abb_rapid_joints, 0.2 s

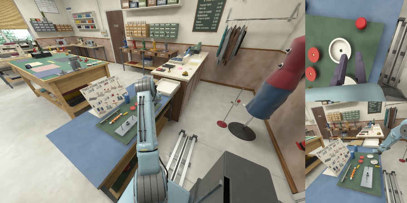R joints 53 49 -17 91 -88 -20 -66, 386 -604 72, 38 -49 -78, -89 -42 -17, 20. Torso joints 488. Base. Head -59 36. Camera -16 109 691, 41 -69 -59, -86 -51 0
MoveAbsJ [52.6,49.4,-17.3,91.1,-88.5,-20.2,-66.0], vmax, fine, tool0;
g_MoveTo 19.8;
Set_torso [488.4];
Set_base [0.0,0.0,0.0];
Set_head [-59.4,36.2];

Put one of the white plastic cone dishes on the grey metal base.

MoveAbsJ [53.5,51.5,-16.3,87.5,-89.8,-23.4,-66.6], vmax, fine, tool0;
